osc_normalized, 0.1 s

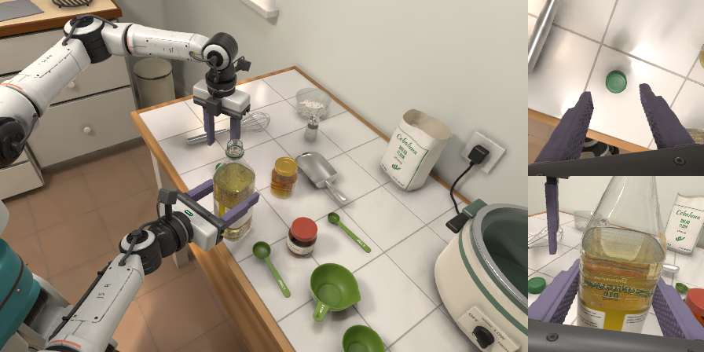R 461 380 132, 44 88 -20, 90 -45 0, 76. L 376 548 98, 0 0 -100, 97 -26 0, 59. Camera 577 -125 721, -8 69 -72, 98 20 7

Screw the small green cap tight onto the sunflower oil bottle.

[0.000, 0.000, 0.000, 0.000, 0.000, 0.000, -0.04, 0.000, 0.000, 0.000, 0.000, 0.000, 0.000, 0.08]
